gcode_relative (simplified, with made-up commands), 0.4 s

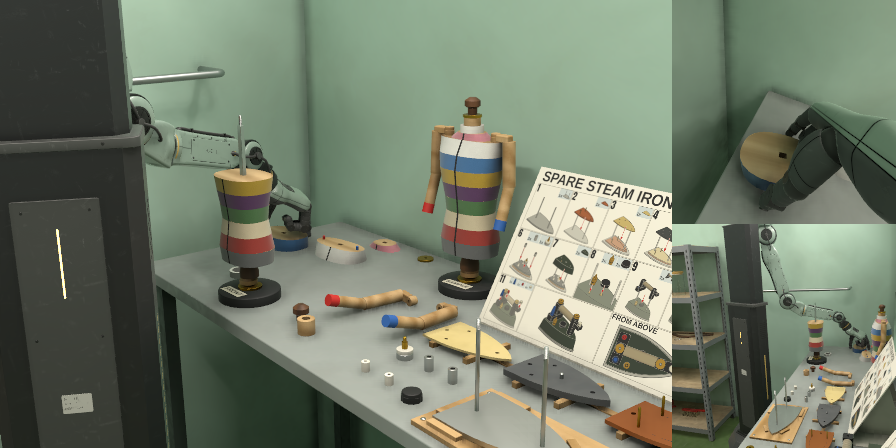R 492 -391 24, 26 9 -96, 31 -95 0, 70, tips 20 -4 149, 20 117 150, 8 53 89, -13 48 79. Base. Camera -1460 -232 598, 95 -14 -27, -15 -99 -2

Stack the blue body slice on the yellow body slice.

G91 G1 X0.0 Y0.0 Z0.0 A0.0 B0.0 C0.0 S58.7
M100 (thumb) 0.3 5.4 -0.8
M100 (index) 0.2 -5.1 0.2
